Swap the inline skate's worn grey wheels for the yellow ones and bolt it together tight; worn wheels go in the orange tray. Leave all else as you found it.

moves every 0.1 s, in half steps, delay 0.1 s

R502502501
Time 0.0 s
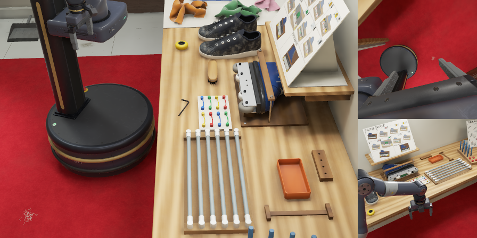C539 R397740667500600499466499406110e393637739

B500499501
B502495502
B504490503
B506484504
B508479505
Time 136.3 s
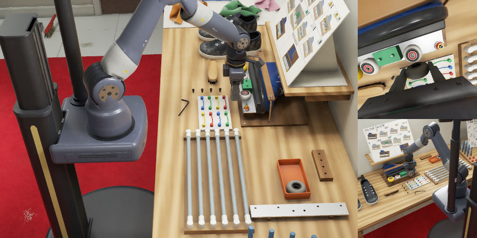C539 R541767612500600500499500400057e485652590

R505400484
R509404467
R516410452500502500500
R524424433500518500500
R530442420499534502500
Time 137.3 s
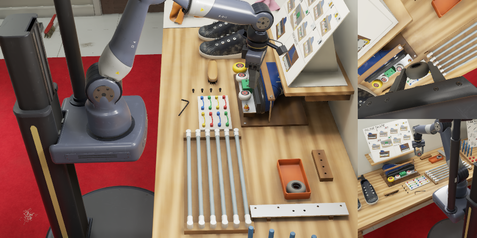C539 R554734578499600501463500407057e476643573

R533538405498538499500
R528560419498530499500
R524578433498518499500
R516592452498508499500
R508600469
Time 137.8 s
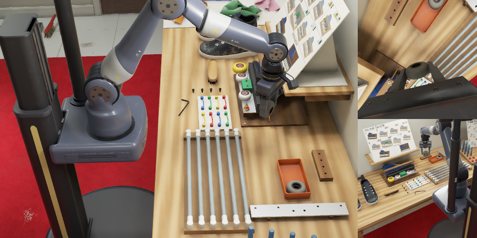C539 R562749556500600500441500420057e487650564

R504604485500500500500
R501602496
R498592499
R497572500
R497546500
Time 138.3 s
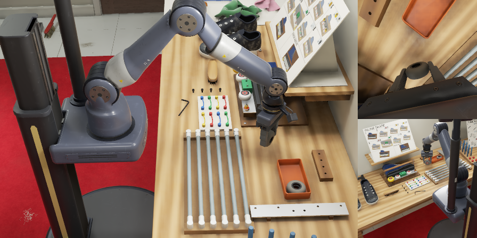C539 R563776553499600500440500420057e499662561

R497528500498500499500
R498512499495500494500
R498506499491500488500
R500502497487500480500
R500502497483500475500
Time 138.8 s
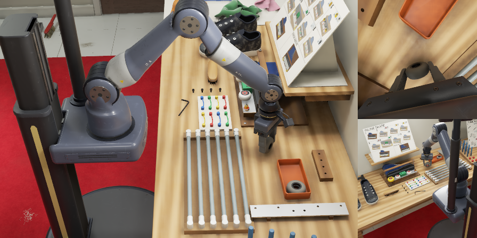C539 R563781553505600495440499420057e501664562

R500500497481500476500
R501502498481500476500
R501502498481500476500
R500502497482500477500
R500504497486500479500
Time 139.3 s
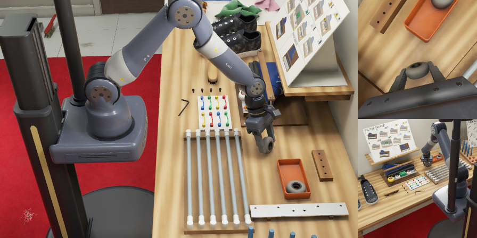C539 R563781553528593478440499420057e497659567

R500502497488500483500
R500502500
hold
hold
R498502499501500498500
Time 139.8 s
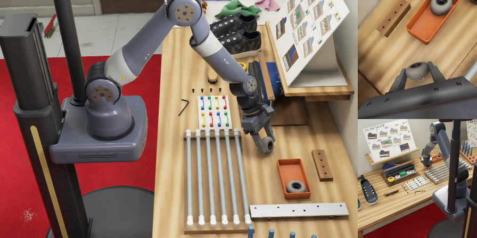C539 R564781553537589472440499420057e497659569

hold
hold
R498494499507500510500
R498486499514500521500
R497480500518500526500
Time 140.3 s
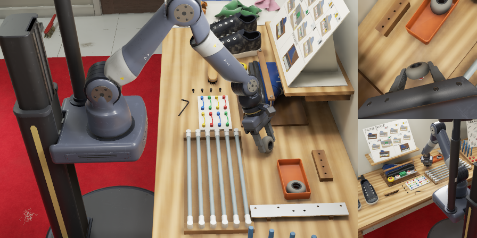C539 R564780553533591475440500420057e497658568

R496478502520500527500
R498478503521500526500
R498478503521500526500
R496478502521500526500
R497474500519500524500
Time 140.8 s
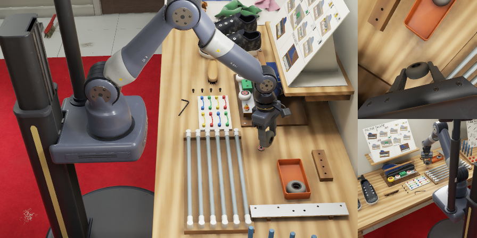C539 R563774553509599493440500420057e496658563

R500468497511500516500
R504466491504506505500
R518470469500534500500
R536476442500566500500
R546488422500584500500
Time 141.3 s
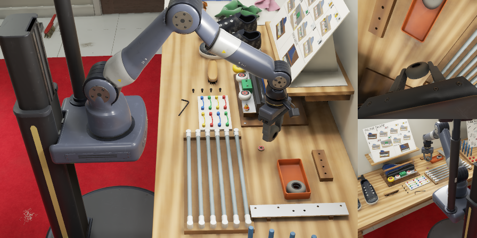C539 R566765549500600500427500432057e497659560

R549498417500588500500
R543510425498580499500
R535520439497568500500
R521528466498540499500
R508530486
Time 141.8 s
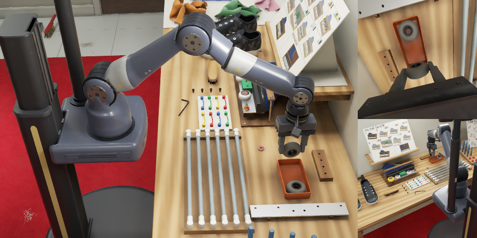C539 R578767529499600500400499497057e505671550

R500518497
R497506500500500500500
hold
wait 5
R499500502
hold
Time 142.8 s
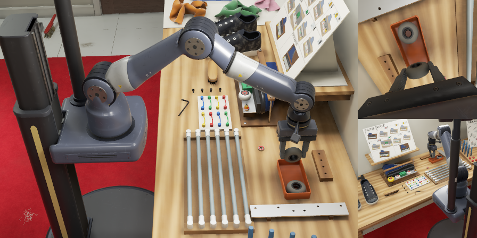C539 R578770529500600500400500499057e506673548

hold
hold
R497508500514498501500
R499514502532498501500
R499516502537498500500
R499514502536498499500
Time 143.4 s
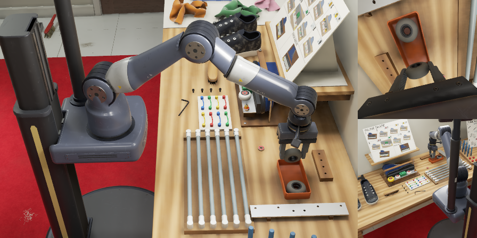C539 R578772529499599511400499499057e507676545

R497516500530498500500
R497518500523498499500
R499522502
R498522499503500500516
R497514500
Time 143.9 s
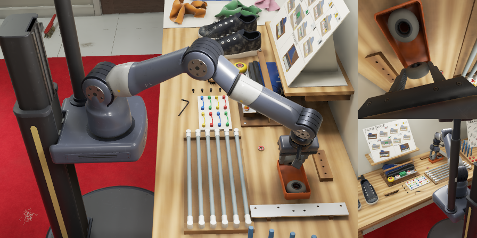C539 R578776529499594534400500497057e509684538

R497504500
hold
hold
hold
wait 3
R500492497488500499500
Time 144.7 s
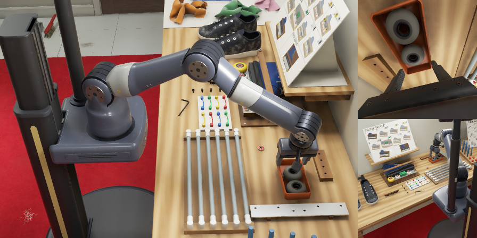C539 R578778530499594534400500497073e509685538

R499484494476500499500
R500478493470500500500
R499478492468500499500
R499478492468500499500
R496478492471498499500
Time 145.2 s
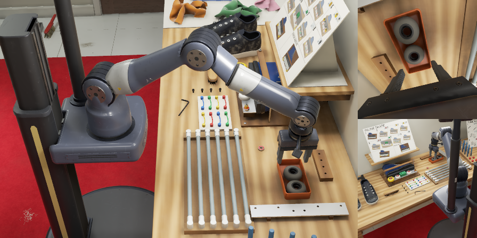C539 R578774528499599514400499497073e507678543

R486482482481490498500
R470488470493480500500
R450494450500468500500
R435498437501458498500
R426500428500452500500
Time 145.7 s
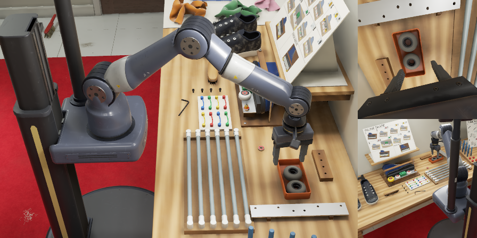C539 R572770521500600500402500482073e503670544

R423500426500450500500
R425500427500450500500
R425502427500450500500
R423502426500448500500
R425500427500448500500
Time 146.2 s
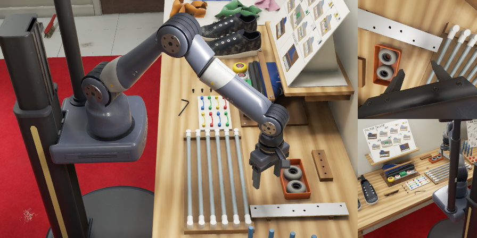C539 R552770501500600500420500439073e492663534

R425500427500450500500
R423500426500450500500
R425500427500450500500
R423502426500448500500
R423502426500448500500
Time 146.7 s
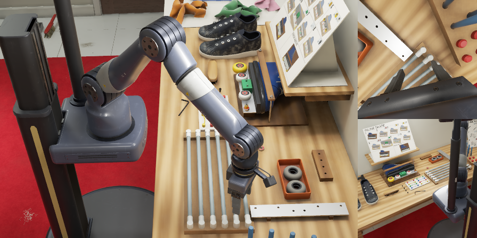C539 R531769480500600501458501409073e482660524

R423500426499448502500
R425500427499450502500
R423502426498450499500
R425502427498448499500
R425502427500448500500
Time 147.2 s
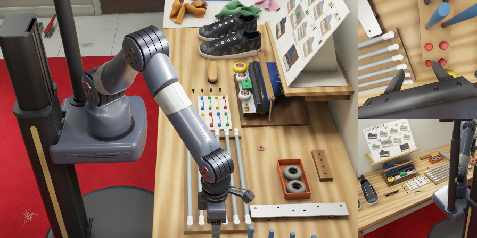C539 R510769459500600500505500400073e471661514

R426500425500450500500
R426504428500452500500
R438514439500456500500
R452526454500466500500
R473532475497482500500
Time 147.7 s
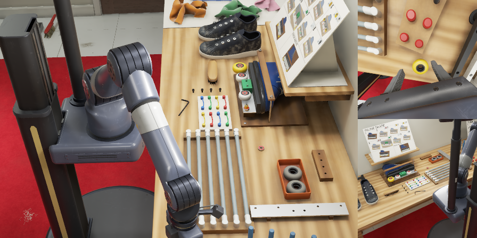C539 R491771440500600501549501413073e462666503

R490532493497494500500
R499520502
hold
hold
hold
hold
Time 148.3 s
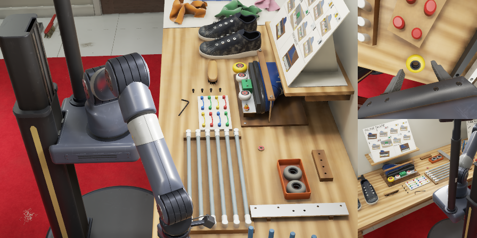C539 R487776437500600500556500417073e461669500

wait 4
R500514507
R500526510
R501532508
R499532504
R499530504
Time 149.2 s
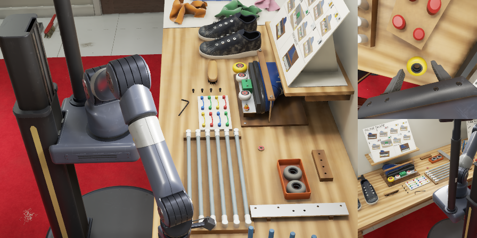C539 R488781438500600500556500417073e462671499

R499524502
R499514502
R499506502
hold
R499500502500500500473
hold
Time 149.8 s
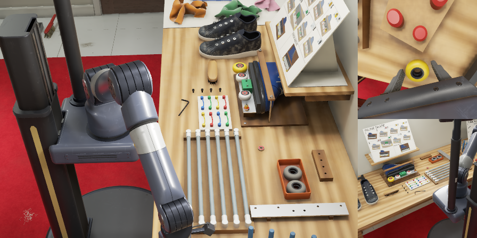C539 R487786438500600500556500417073e463673497

hold
hold
hold
hold
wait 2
R502486501
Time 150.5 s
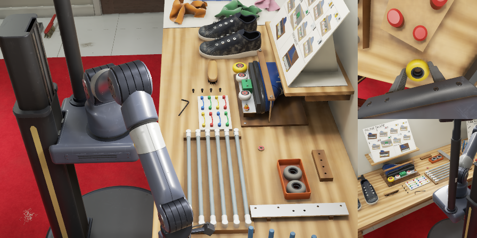C539 R487786438500600500556500417056e463673498

R502466501
R502440507
R505420516
R512412534
R521416553
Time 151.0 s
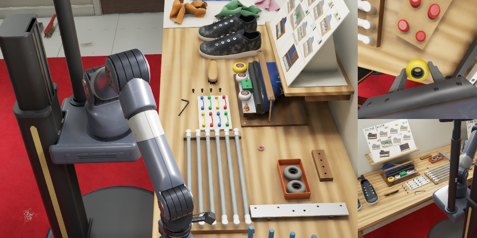C539 R488773440500600500556500417056e461666503

R528434576
R535456591
R539478599
R539494601
R539500601
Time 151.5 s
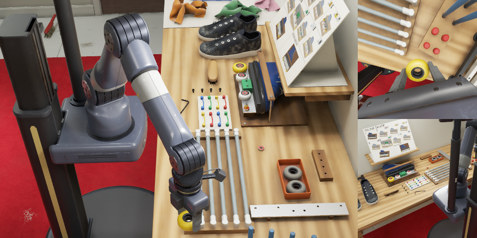C539 R496758460500600499556500417056e461651520

R539500601
R538500600
R538502603
R538502600
R540502600
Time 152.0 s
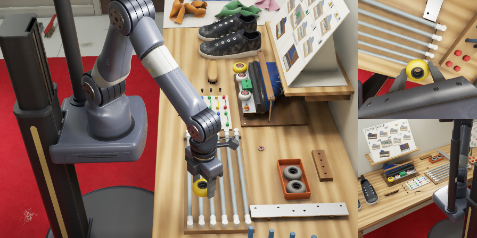C539 R507758488500600499556500417056e464644534

R541502603
R539500601
R538500603
R539500601
R539502599
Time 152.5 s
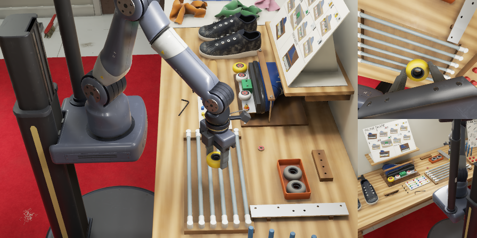C539 R519758516500600500556500417056e467641547

R540502600
R541502603
R539502601
R540502600502500501500
R540500600
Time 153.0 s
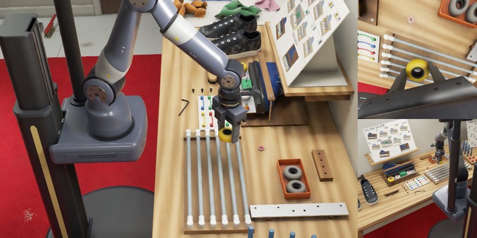C539 R529758544500600500556500417056e471641559

R540502600
R539502599
R539502601
R539500601
R540500600
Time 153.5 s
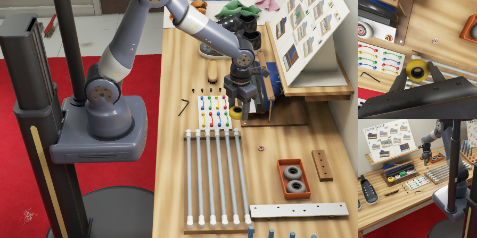C539 R541758572499600500556500417056e478644570

R538504596
R530518577
R521532553
R510538527
R503534510
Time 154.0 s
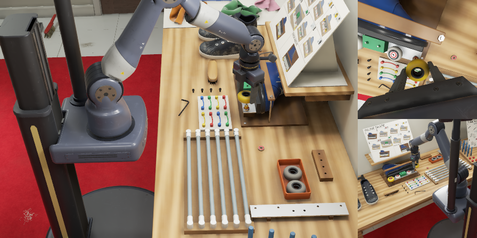C539 R550761595499600500556501417056e486650580

R500520500
R500508497
R498502496498500499500
hold
R498500499
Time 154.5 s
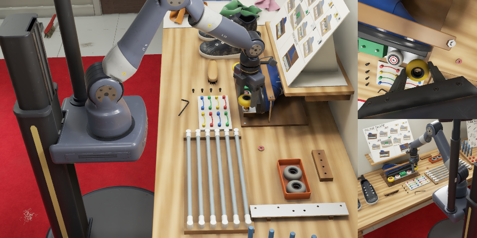C539 R550766596500600500556500417056e489653582

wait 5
R498500496
hold
hold
hold
R498504499
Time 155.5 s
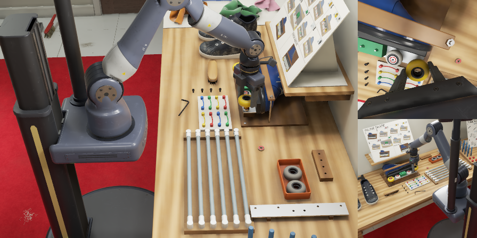C539 R550766595500600500556500417056e488652581

R500508500
R500510500
R500510500
R498512499
R498512499
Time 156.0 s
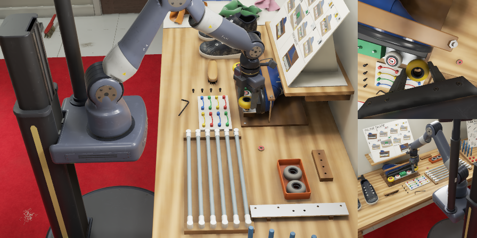C539 R551768596500600500556500417056e490653582

R498510499
R498510499
R498512499
R498512499
R498510499
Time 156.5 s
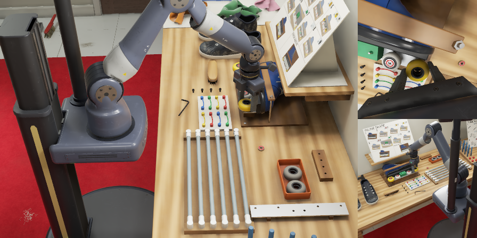C539 R551771596500600500556500417056e491655582

R498510499
R497512498
R498506499
hold
hold
R498504499500500500512
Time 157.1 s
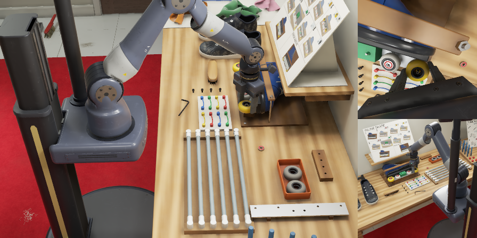C539 R551773596500600500556500417056e492656582

hold
hold
hold
R498494499
R498482499
